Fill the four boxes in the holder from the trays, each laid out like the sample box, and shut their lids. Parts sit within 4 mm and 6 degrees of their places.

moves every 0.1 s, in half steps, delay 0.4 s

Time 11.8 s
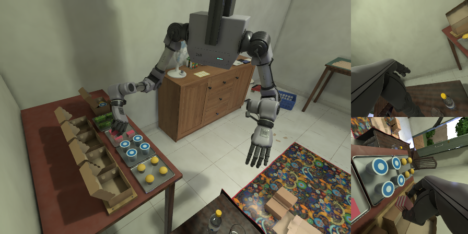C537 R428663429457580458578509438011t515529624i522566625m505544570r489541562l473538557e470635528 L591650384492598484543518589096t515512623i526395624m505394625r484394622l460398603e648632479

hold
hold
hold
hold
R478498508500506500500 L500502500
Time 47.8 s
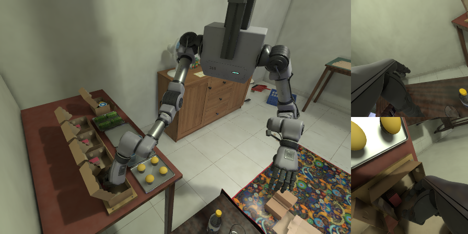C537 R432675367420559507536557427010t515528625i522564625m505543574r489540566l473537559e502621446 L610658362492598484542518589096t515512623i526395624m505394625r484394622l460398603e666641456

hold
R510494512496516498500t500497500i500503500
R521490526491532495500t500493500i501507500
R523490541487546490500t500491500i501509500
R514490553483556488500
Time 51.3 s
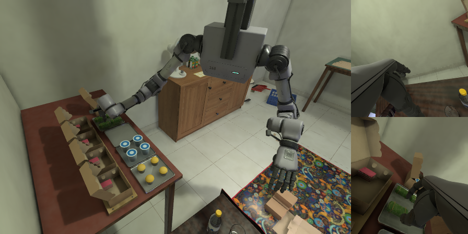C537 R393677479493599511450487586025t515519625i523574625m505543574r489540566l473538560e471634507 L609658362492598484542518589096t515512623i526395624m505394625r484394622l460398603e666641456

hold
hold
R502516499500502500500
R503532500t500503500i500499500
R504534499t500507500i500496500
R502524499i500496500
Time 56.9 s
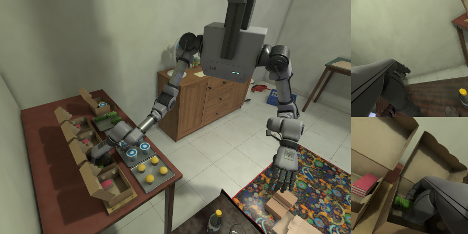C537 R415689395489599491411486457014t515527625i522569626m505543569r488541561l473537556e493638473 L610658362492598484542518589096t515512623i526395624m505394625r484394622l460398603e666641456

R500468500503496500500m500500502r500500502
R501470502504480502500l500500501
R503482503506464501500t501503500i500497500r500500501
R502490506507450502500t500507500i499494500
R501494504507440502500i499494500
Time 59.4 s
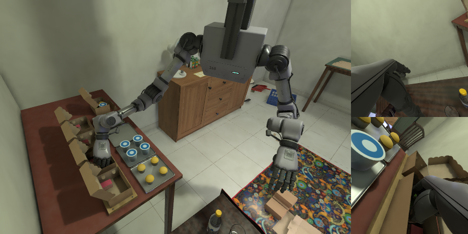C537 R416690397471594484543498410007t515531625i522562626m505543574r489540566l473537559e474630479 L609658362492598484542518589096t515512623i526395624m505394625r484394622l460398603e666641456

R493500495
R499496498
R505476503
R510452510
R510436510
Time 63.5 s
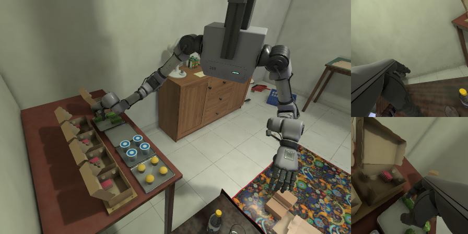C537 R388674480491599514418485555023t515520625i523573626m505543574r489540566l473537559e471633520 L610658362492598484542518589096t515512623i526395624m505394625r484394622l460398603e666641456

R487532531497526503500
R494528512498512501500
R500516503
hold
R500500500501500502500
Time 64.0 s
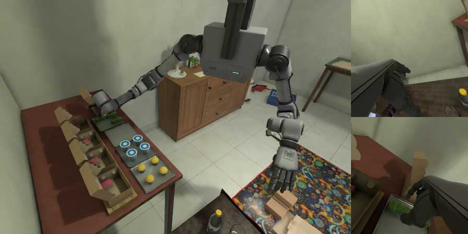C537 R380680496492599511453487587023t515520625i523573626m505543574r489540566l473537559e465628515 L609658362492598484542518589096t515512623i526395624m505394625r484394622l460398603e666641456

R500500500
hold
hold
R498514501
R500528503t501504500i500497500
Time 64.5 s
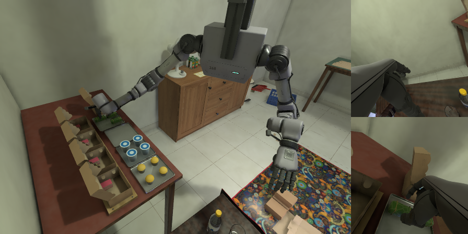C537 R380683497491599511456486589023t515520625i523573626m505543574r489540566l473537559e465628512 L609658362492598484542518589096t515512623i526395624m505394625r484394622l460398603e666641456

R503528500t500508500i499494500
R500520500i499494500
R500512500t500506500i500494500
R500504500t500506500i499494500
Rt501503499i500496499
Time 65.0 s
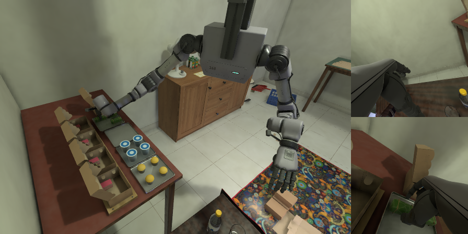C537 R380687497491599511456486589020t515522625i523571626m505543574r489540566l473537559e465629511 L610658362492598484542518589096t515512623i526395624m505394625r484394622l460398603e666641456

Rt501504498i500495498m500500498r500500498l500501498
Rm500500497r500500497l500500498
Rm500500497r500500497l500500497
R500496500m500500497r500500497l500500498
R500470500500496500500
R499440498500488500500
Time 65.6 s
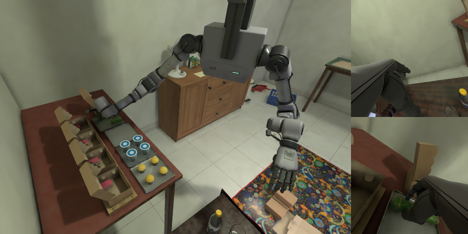C537 R380689497491599511456486589012t515528625i522566626m505543574r489540565l473537559e466630510 L609658362492598484542518589096t515512623i526395624m505394625r484394622l460398603e666641456

R499420493500468500500
R503416482499450498500m500500499r500501499l500501499
R513428459499438498500
R519446438499434498500
R526470415499434498500
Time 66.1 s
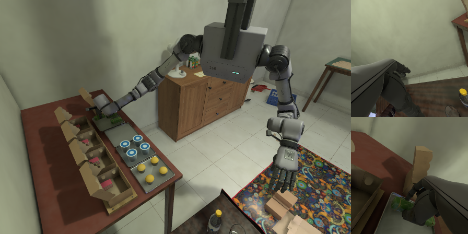C537 R380683497490599511452486587011t515528624i522565625m505543569r489540561l473538556e465629515 L610657362492598484542518589096t515512623i526395624m505394625r484394622l460398603e666641456

R529484399500434500500
R529496389500434500500
R529500386500434500500
R530502388499436498500
R529500386497436500500
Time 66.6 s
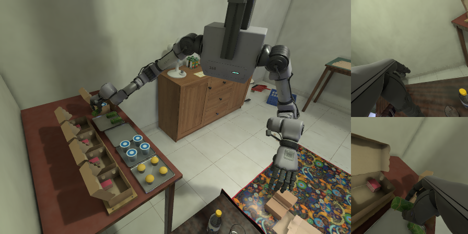C537 R383667484487599504415486551011t515528624i522565625m505543568r488541560l473539555e464622534 L609658362492598484542518589096t515512623i526395624m505394625r484394622l460398603e666641456

R525502382497436500500
R515506382498438501500
R497510394498450501500
R482512414497466500500
R475512443499482498500
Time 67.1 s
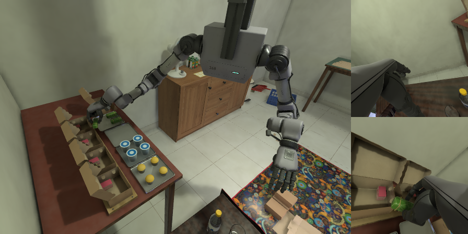C537 R391666454487599497401487493011t515528624i522565625m505543568r488541560l473539555e470631524 L610658362493598484542518589096t515512623i526395624m505394625r484394622l460398603e666641456

R478510469
R488506489
R496502495498500501500
Rt499504499
hold
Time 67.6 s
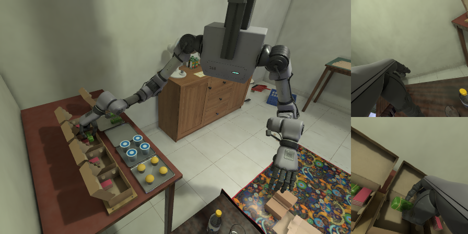C537 R390669430489599492411487457011t515528624i522565625m505543568r488541560l473539555e471634505 L610657362492598484542518589096t515512623i526395624m505394625r484394622l460398603e666641456

hold
R500520500500498500500
R500542500t502503500
R501560502
R500564500
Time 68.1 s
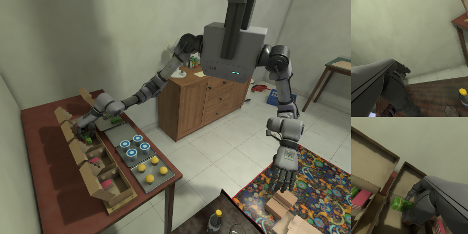C537 R389670428489599491411486456011t514529624i522565625m505543568r488541560l473539555e471634503 L610658362492598484542518589096t515512623i526395624m505394625r484394622l460398603e666641456

R500556500
R500540500
R500526500
R500516500t500503499
R500510500t500501500i500499500
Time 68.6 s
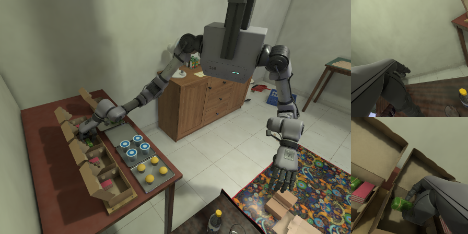C537 R388681428490599491411487455011t515528624i522565625m505543568r488541560l473539555e474635500 L610658362492598484542518589096t515512623i526395624m505394625r484394622l460398603e666641456

Rt500499500i500501500
hold
Rt500499500i500501500
Rt500499500i500501500
Rt500498500i500502500
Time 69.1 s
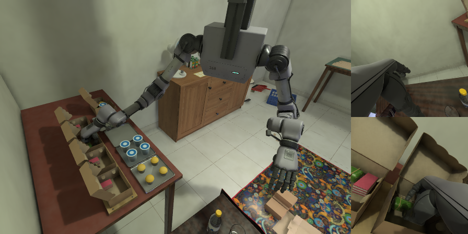C537 R389688428489599491411486456011t514528624i522565625m505543568r488541560l473539555e475636498 L610658362492598484542518589096t515512623i526395624m505394625r484394622l460398603e666641456

hold
hold
Rt501498500m500500503r500499503l500499502
R500496500m500500504r500499504l500499503
R500482500500498500500m500500504r500499504l500499503
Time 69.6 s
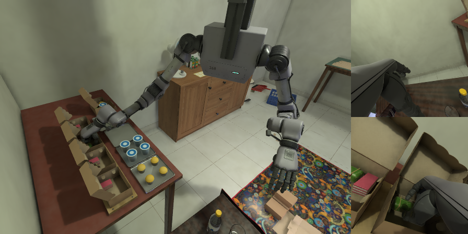C537 R389688428489599491411486456015t514526624i522568625m505543568r488541560l473539555e475636498 L610658362492598484542518589096t515512623i526395624m505394625r484394622l460398603e666641456

R500468500501494502500m500500503r500500503l500500502
R500470503504480502500
R501480504506464501500t500502500i500499500l500500501
R502490506507450502500t500505500i500496500
R502494506508442504500t500505500i500496500
R504498505508438504500t500505500i500495500
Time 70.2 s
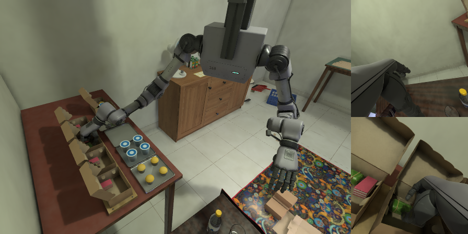C537 R389684428489599491413486452017t515524624i522569625m505543573r489540565l473538559e475636500 L610658362492598484542518589096t515512623i526395624m505394625r484394622l460398603e666641456

R504498505508436504500i500497499
R505498506507436505500t500504499i500496499m500500498r500500498l500500498
R505500506505438506500t500501500i500499500m500500501r500499500l500500501
R508502507503438507500t500503499i500498500m500500499r500500499l500500499
R508502507505436509500t500499501i500502501m500500501r500500501l500500501
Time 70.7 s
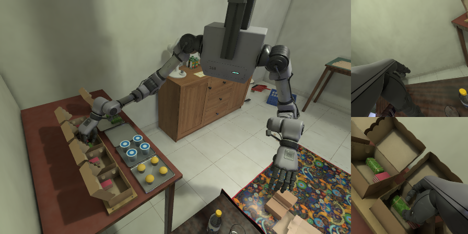C537 R390682429490599493447489416009t515529624i522563625m505543574r489540566l473538559e468631507 L610658362492598484542518589096t515512623i526395624m505394625r484394622l460398603e666641456

R508504507505436509500t500501500i500499500
R507506505503440510500t500499500i500501500
R505510506502444509500t500499500
R505516506502452509500
R504526502502470506500
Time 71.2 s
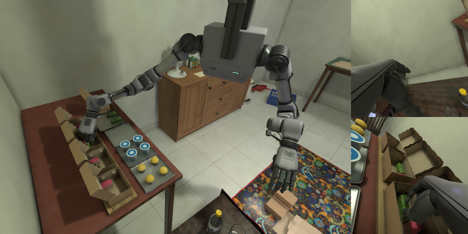C537 R391682431486599492502492400006t515532624i522562625m505543574r489540565l473538559e460624506 L610658362492598484542518589096t515512623i526395624m505394625r484394622l460398603e666641456

R503534500501486504500
R500528497499494508500
R493518495497498515500
R488510492494500525500
R487504487491500530500
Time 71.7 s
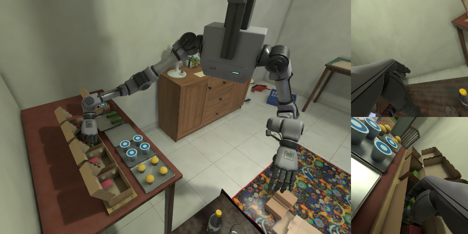C537 R392687432484598487541495409007t515531624i522562625m505543574r489540566l473538559e456617495 L609658362492598484542518589096t515512623i526395624m505394625r484394622l460398603e666641456

R490502488493498526500t500503499i500498499
R491500489495498519500t500504499i500497499m500500497r500500498l500500498
R491498492496500511500t500501500i500501501m500501500r500500501l500500501
R492500493t500502500i500499500m500500499r500500499l500500499
Rm500500498r500500498l500501498
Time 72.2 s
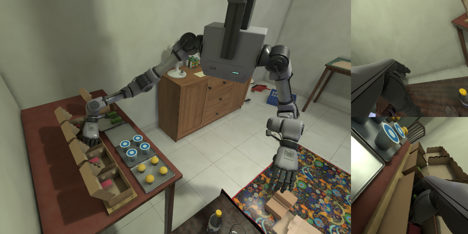C537 R390690430466592482544499410007t515531624i522562625m505543574r489540566l473538559e459621497 L610658362492598484542518589096t515512623i526395624m505394625r484394622l460398603e666641456

R499496498m500500497r500500497l500500497
R504480505l500500498
R508458509t499496501i500502501m500500503r500500503l500500503
R509438508m500500504l500500503
R508430507i500502501
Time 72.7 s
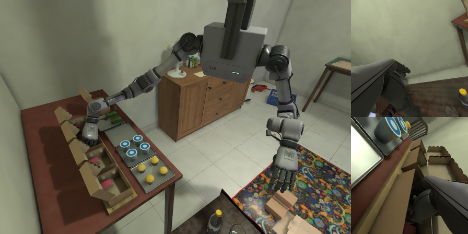C537 R387690428460589480544500410002t515534624i522560624m505544571r489540564l473538557e460623497 L609658362492598484542518589096t515512623i526395624m505394625r484394622l460398603e666641456

R507444505t500499500
R504466502
R503484500
hold
hold
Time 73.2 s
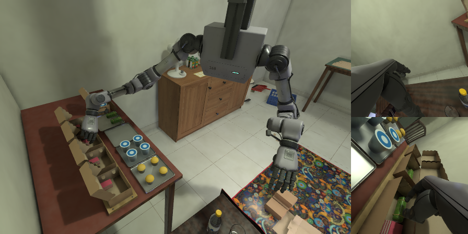C537 R389676429459589480544500410007t515531625i522562626m505544574r489540566l473538559e459623508 L610658362492598484542518589096t515512623i526395624m505394625r484394622l460398603e666641456

hold
hold
hold
R498500501
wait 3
R505494506499512498500t500497500i500503500
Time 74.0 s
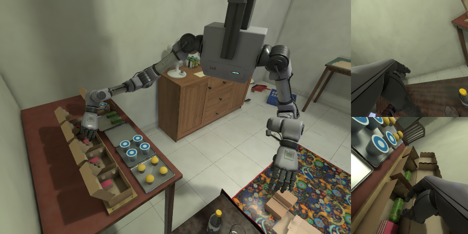C537 R390673430460589480544500410007t515531624i522562626m505544574r489540566l473538559e458622511 L610658362492598484542518589096t515512623i526395624m505394625r484394622l460398603e666641456

R514488514499526496500t500493500i500507500
R520488525498540494500t500490500i501509500
R523488528495548494500t501491500i501508500
R521488532494552492500t500495500
R516490536492554491500
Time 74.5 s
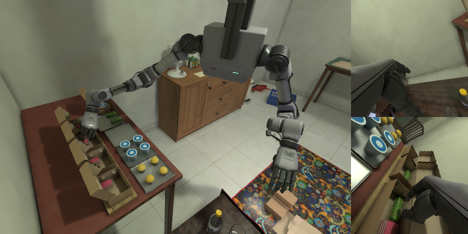C537 R390672431459590482539499408009t515529624i522564626m505544574r489540566l473538559e459622512 L609657362492598484542518589096t515512623i526395624m505394625r484394622l460398603e666641456

R513494541492556491500t500499500i500501500
R510496544494558492500
R506500549494562492500
R501506553492564491500
R498508558492568491500
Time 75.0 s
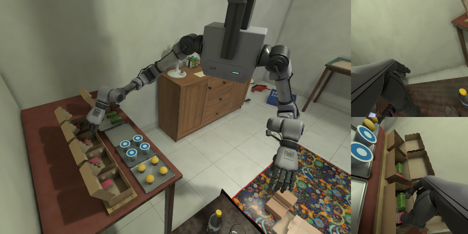C537 R395670440461592496495494400024t515520625i523573626m505544574r489540566l473538559e463623529 L610658362492598484542518589096t515512623i526395624m505394625r484394622l460398603e666641456

R497508559494566489500
R497510559492564491500
R494510559494564492500
R495512561493566495500
R496512562490568498500
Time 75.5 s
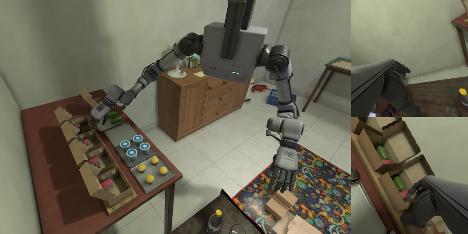C537 R397670454471595511440491420024t515519625i523573626m505544574r489540566l473538559e467623538 L610658362492598484542518589096t515512623i526395624m505394625r484394622l460398603e666641456

R497512564490566500500
R497510564491566505500
R496512562491566505500
R498512561491566505500
R496512562492566506500
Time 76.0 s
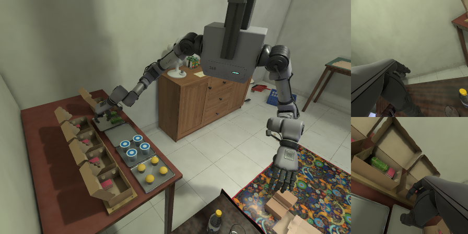C537 R396673471485598516406490469024t515519625i523573626m505544574r489540566l473538559e468623542 L610658362492598484542518589096t515512623i526395624m505394625r484394622l460398603e666641456

R496512562491566508500
R498512561491564508500
R497512564491564505500
R498512561491564505500
R497514559492564506500
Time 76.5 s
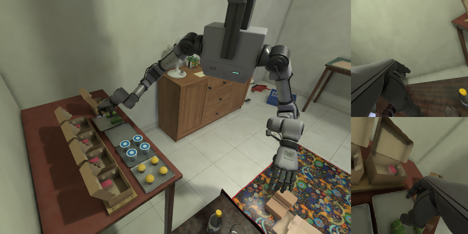C537 R396676488489598515405485529024t515519625i523573626m505544574r489540566l473538559e470625542 L610658362492598484542518589096t515512623i526395624m505394625r484394622l460398603e666641456

R499516552492556506500
R498516545493548503500
R498514532497532503500
R499514518498520501500
R502512506
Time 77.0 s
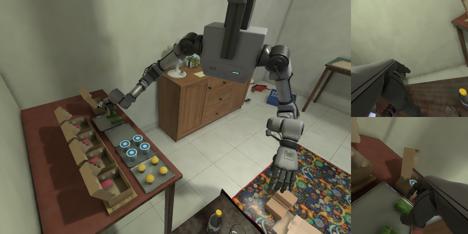C537 R395680503491599512438485577024t515519625i523573626m505544574r489540566l473538559e469624541 L610658362492598484542518589096t515512623i526395624m505394625r484394622l460398603e666641456

R501504502
hold
hold
hold
R500514500
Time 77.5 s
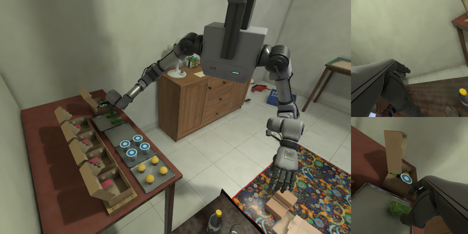C537 R395683509492599511456486589024t515519625i523573626m505544574r489540566l473538559e468624539 L610658362492598484542518589096t515512623i526395624m505394625r484394622l460398603e666641456

R500528500t500502500i500498500
R503530500t500506500i500495500
R502522499
R500512500t500505500i500495500
Rt500504500i500495500
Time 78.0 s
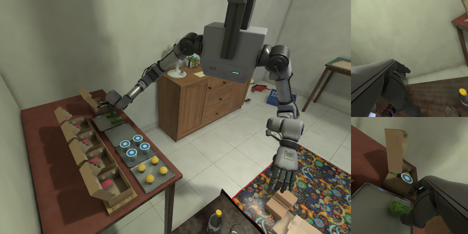C537 R395685510492599511456486589024t515519625i523573626m505544574r489540566l473538559e468625539 L609658362492598484542518589096t515512623i526395624m505394625r484394622l460398603e666641456

Rt500504500i500495500
Rt500501500i500499500
Rt501504499i500496499m500500499r500500498l500500499
Rm500500497r500500497l500500498
R500496500t500506499i499494499r500500497l500500497
